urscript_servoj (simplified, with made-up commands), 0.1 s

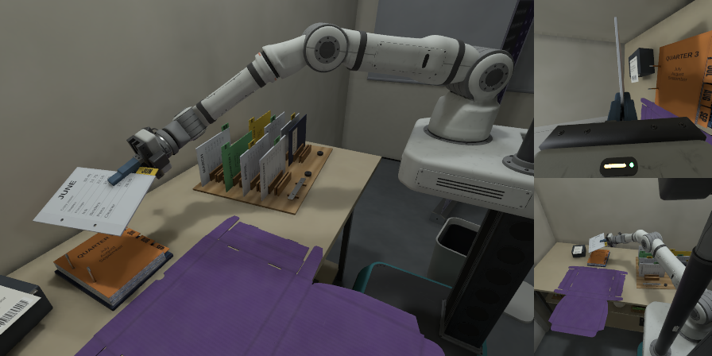R joints -35 74 49 98 43 -38, 693 622 220, 16 94 -32, 10 -33 -94, 3. Torso joints 596. Base. Camera 125 904 535, 45 -73 -51, -86 -51 -3
servoj([-0.6038, 1.2952, 0.8474, 1.7058, 0.7580, -0.6575])
rq_move(247)
set_torso([0.596])
set_base([0.000, 0.000, 0.0000])

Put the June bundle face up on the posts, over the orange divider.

servoj([-0.6386, 1.3979, 0.8375, 2.0533, 0.7261, -0.8881])
rq_move(255)
set_base([0.000, 0.000, -0.0001])
